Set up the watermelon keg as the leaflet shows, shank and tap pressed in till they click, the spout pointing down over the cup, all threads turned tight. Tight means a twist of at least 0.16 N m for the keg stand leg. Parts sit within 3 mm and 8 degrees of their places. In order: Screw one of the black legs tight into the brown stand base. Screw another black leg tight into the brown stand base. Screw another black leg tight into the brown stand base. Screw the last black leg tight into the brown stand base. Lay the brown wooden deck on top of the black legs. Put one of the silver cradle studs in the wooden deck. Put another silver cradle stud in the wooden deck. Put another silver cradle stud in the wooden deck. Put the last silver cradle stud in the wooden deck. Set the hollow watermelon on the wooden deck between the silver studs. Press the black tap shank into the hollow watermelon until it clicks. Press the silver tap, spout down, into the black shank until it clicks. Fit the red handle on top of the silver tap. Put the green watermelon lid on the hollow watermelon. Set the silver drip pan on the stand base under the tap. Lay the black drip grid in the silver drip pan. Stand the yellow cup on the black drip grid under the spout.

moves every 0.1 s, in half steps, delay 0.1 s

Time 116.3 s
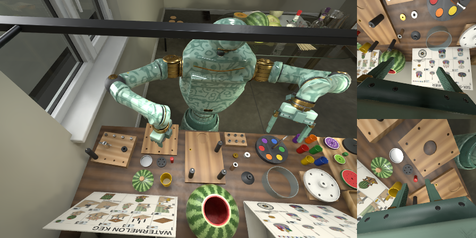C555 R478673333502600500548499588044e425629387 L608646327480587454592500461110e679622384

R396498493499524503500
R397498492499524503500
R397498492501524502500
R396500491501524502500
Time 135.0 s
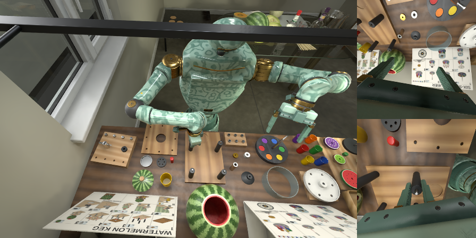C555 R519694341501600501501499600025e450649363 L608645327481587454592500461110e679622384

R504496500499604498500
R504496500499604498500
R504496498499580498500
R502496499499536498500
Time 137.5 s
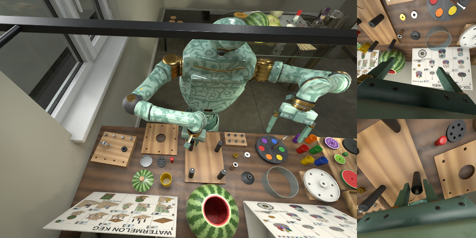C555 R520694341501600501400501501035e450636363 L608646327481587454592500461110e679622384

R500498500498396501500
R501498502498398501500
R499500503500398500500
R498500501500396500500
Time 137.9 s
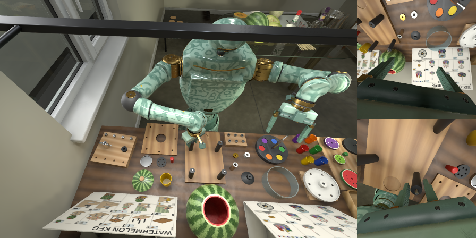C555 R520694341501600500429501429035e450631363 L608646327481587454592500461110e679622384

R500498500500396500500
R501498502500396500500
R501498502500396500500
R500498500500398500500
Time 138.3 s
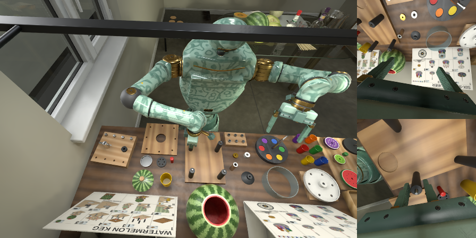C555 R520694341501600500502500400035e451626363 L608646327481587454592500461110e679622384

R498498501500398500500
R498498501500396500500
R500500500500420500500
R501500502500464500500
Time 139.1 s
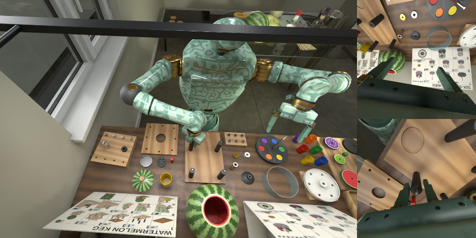C555 R520694341501600500577499437035e452623363 L608645327481587454592500461110e679622384

hold
hold
R500500500500524500500
R500500500500566500500
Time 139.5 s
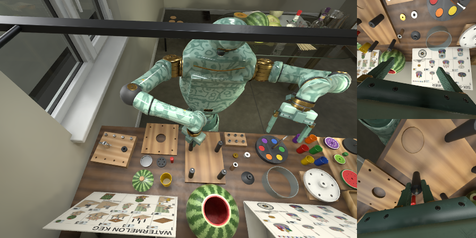C555 R520694341501600500572499431025e451623363 L608645327481587454592500461110e679622384

R500500500500596500500
R500500500500604500500
R500500500500604500500
R500500500500604500500
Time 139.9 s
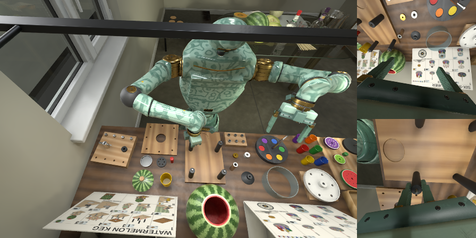C555 R520694341501600500504500400025e451627363 L608645327481587454592500461110e679622384

R500500500500604500500
R500498500502604499500
R500498500502604499500
R502498499500604500500
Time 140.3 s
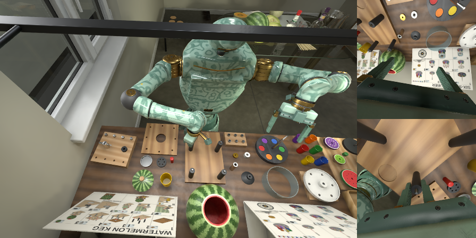C555 R520694341501600500431501427025e450631363 L608645327481587454592500461110e679622384

R503498501500604500500
R503498501499604498500
R502498499499604498500
R502498499499604498500
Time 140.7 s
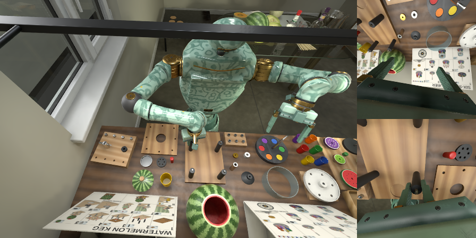C555 R520694341501600500400501499025e450636363 L608645327481587454592500461110e679622384

R502498499499604498500
R502498499499604498500
R502498499499604498500e500534500
R502498499499604498500
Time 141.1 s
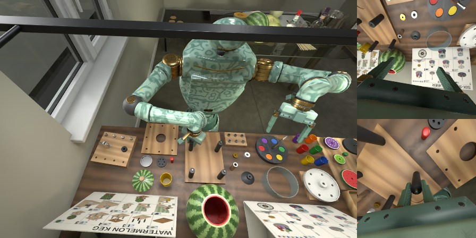C555 R520694341501600500430500572025e450642363 L608646327481587454592500461110e679622384

R503498501499604498500
R503498501499604498500
R503498501499602498500
R503498501499602498500
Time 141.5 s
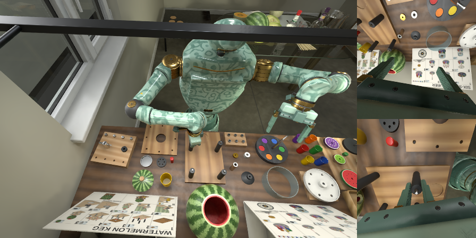C555 R520694341501600501503499600025e450649363 L608645327481587454592500461110e679622384

R503498501499604498500
R503496501499604498500
R503496501499580498500
R503496501499538498500
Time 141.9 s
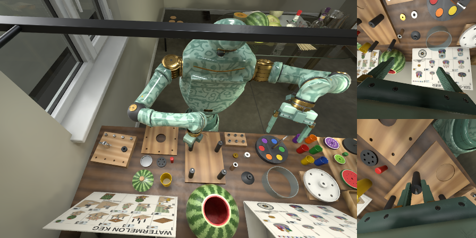C555 R520694341501600501565499576025e451654363 L608646327481587454592500461110e679622384

hold
hold
R503496501499498498510
hold
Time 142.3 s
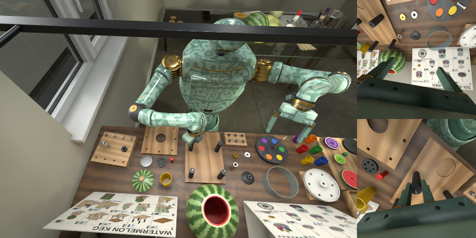C555 R520694341501600501572499570035e452655364 L608645327481587454592500461110e679622384

hold
hold
R500500500500492500500
R500500500498456501500
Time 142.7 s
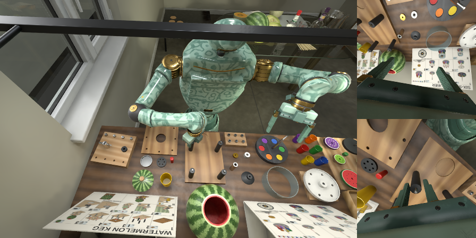C555 R520694341502600500570498572035e452655363 L608646327481587454592500461110e679622384

R501500502498418501500
R499500503500402500500
R498498501500398500500
R498498501500398500500
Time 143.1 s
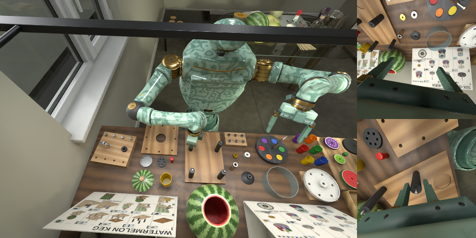C555 R520694341502600500507500600035e450649363 L608646327481587454592500461110e679622384

R501498502500398500500
R501498502500398500500
R500498500498398501500
R498498501498398501500
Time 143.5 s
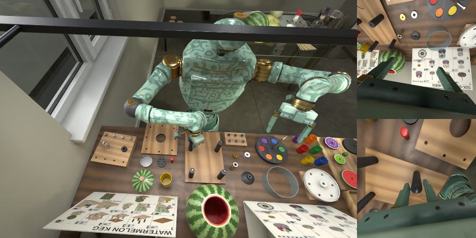C555 R520694341501600500434501575035e450643363 L608646327481587454592500461110e679622384

R498498501500398500500
R500500500500398500500
R500500500500398500500
R501498502500398500500
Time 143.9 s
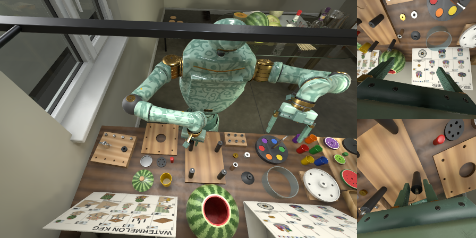C555 R520694341501600500400501506035e450637363 L608646327481587454592500461110e679622384

R501498502500400500500
R498498501500400500500
R498498501499398498500
R500498500499398498500
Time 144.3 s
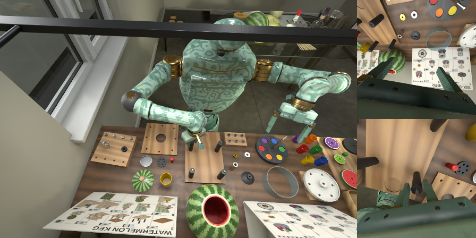C555 R520694341501600500419501442035e450633363 L608646327481587454592500461110e679622384

R501500502500398500500
R501500502500398500500
R500498500500398500500
R498498501500398500500
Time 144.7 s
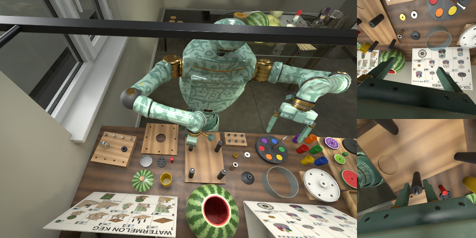C555 R520694341501600500494500400035e450627363 L608646327481587454592500461110e679622384

R498498501500398500500
R501498502500398500500
R501498502499398498500
R500498500499398498500
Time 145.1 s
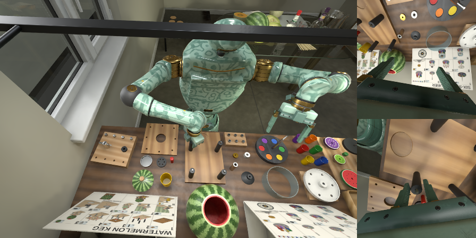C555 R520694341502600500567499426035e451624363 L608646327481587454592500461110e679622384

R498500501498406501500
R498500501500442500500
R501498502500480500500
R500498500
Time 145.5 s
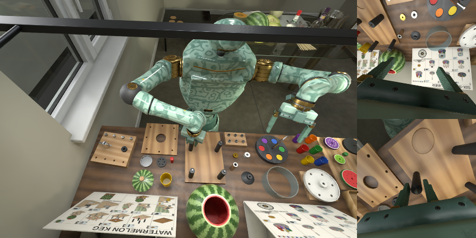C555 R520694341502600500593499463035e452622363 L608646327481587454592500461110e679622384

R500500500500502500479
hold
R501498502500500500500
hold
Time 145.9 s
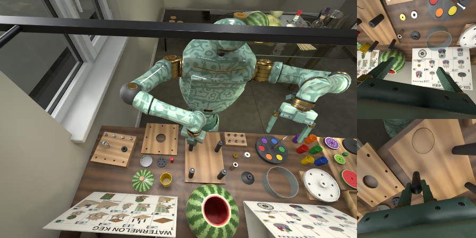C555 R520694341502600500593499463025e452622363 L608646327481587454592500461110e679622384

R501498502500508500500
R501498502500544500500
R501498502500584500500
R501498502500602500500
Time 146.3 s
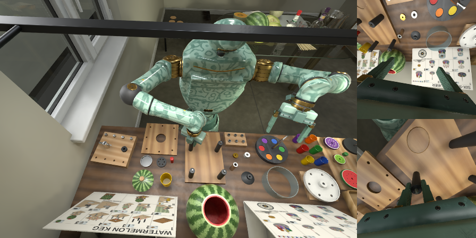C555 R520694341501600500575499434025e451623363 L608645327481587454592500461110e679622384

R501498502500604500500
R501498502502604499500
R501498502502604499500
R501498502502604499500
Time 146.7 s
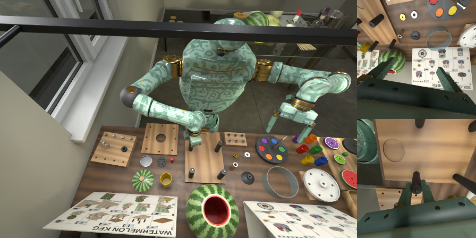C555 R520694341501600500505500400025e450627363 L608645327481587454592500461110e679622384

R501498502502604499500
R501498502502604499500
R501498502502604499500
R501498502502604499500
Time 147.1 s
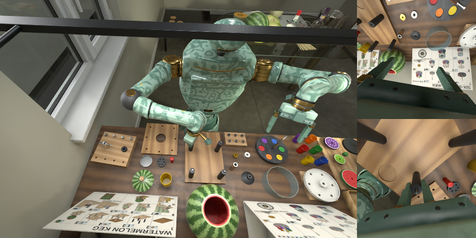C555 R520694341501600500431500427025e450631363 L608645327481587454592500461110e679622384

R503498501502604499500
R503498501501604497500
R503498501501604497500
R503498501499604498500
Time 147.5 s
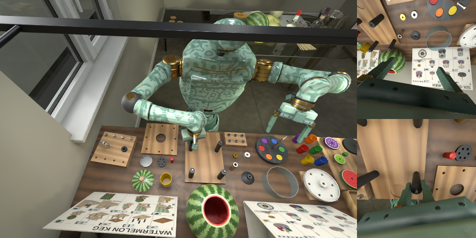C555 R520694341501600500400501499025e450636363 L608645327481587454592500461110e679622384

R503498501499604498500
R503498501501604497500
R503498501499604498500
R503498501499604498500
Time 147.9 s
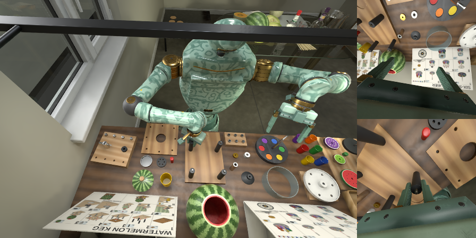C555 R520694341501600500430500571025e450642363 L608645327481587454592500461110e679622384

R503496501499598498500
R503496501499576498500
R503496501499554498500
R503496501499542498500
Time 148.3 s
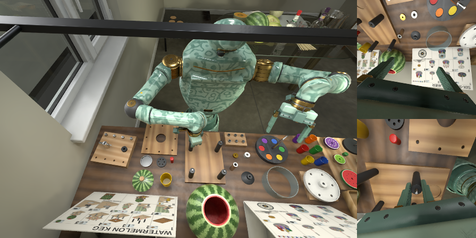C555 R520694341501600501483500599025e450646363 L608646327481587454592500461110e679622384

R503496501499540498500
R503496501499542498500
R503496501499542498500
R503496501499540498500
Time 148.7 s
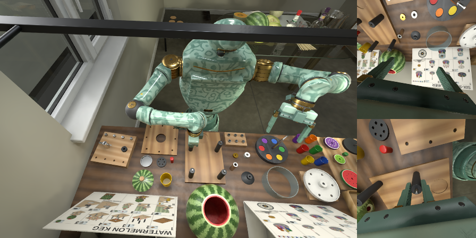C555 R520694341501600501514499599025e450649363 L608646327481587454592500461110e679622384

R503496501499540498500
R501498502500492500500
hold
hold
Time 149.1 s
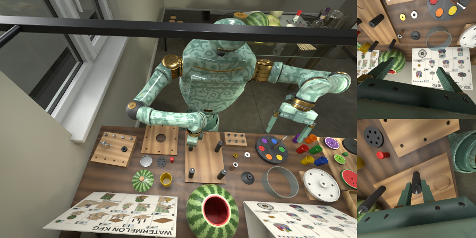C555 R520694341501600501519499598025e450649363 L608645327481587454592500461110e679622384

hold
hold
R501498502500498500519
hold
hold
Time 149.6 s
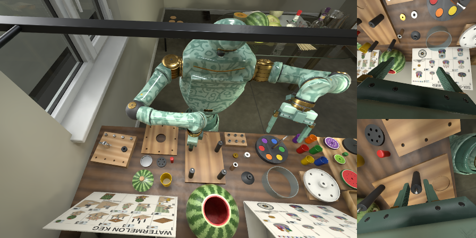C555 R520694341501600501519499598044e450649363 L608646327481587454592500461110e679622384

hold
R498496501
R498486501
R500470500
R500454500
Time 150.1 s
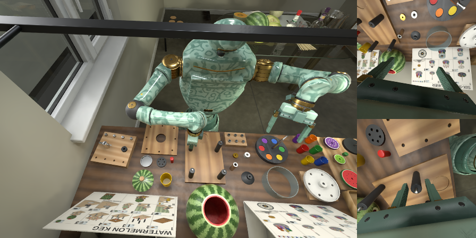C555 R519692341501600501518499598044e450647363 L608646327481587454592500461110e679622384

R501448502
R501458502
R500470500
hold
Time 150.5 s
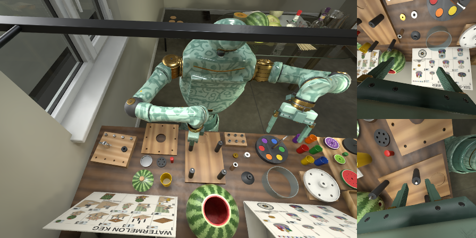C555 R520682342501600501518499598044e451642362 L608645327481587454592500461110e679622384

hold
hold
R501498502
hold
R501498502
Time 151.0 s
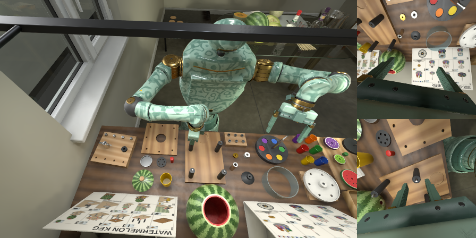C555 R520681342501600501518499598044e451641362 L608646327481587454592500461110e679622384

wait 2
R500496500 L501498502
R501488502e501486502 L499488503e500494500
R501474502498500501500e502468508 L500472504e498482501
R499458503e501454513 L500458504e498468505
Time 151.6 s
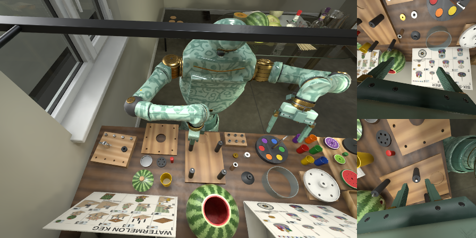C555 R520679341501600501518499598044e451638362 L608644327480587454592500461110e678621384

R500448504e502446514 L500448504498500501500e495460504
R499446503e504444514 L499446503e495458503
R500450500e504446514 L500450500e495456504
R500456500e503450512 L500456500e496458506
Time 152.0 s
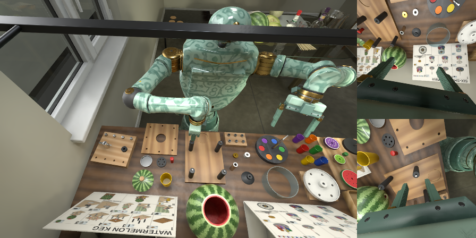C555 R520668342501600500518500598044e452625365 L608632328480586453592500461110e677611385

R500464500e503456512 L501464502e495464504
R500462500e503456512 L500462500e495462504
R500458500e503454512 L500458500e495458504
R499458503e503452512 L500458500e495458504
